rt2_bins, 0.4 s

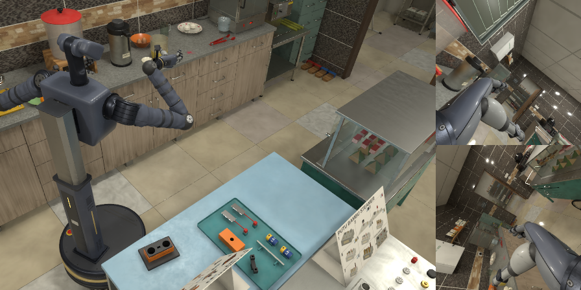R 550 -151 1373, 82 57 1, 56 -80 -21, 96, tips 15 -12 123, 21 106 124, 4 106 125, -13 107 122, -28 104 102. L 461 315 1171, 50 -86 9, -80 -50 -33, 96, tips 15 12 123, 21 -106 124, 4 -106 125, -13 -107 122, -28 -104 102. Base. Camera -967 -1085 2308, 69 27 -67, 44 -90 9

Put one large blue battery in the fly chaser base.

0 128 127 128 128 128 128 0 128 128 128 128 128 128 128 128 128 128 128 128 128 128 128 129 127 128 128 128 128 0 128 128 128 128 128 128 128 128 128 128 128 128 128 128 128 165 126 109
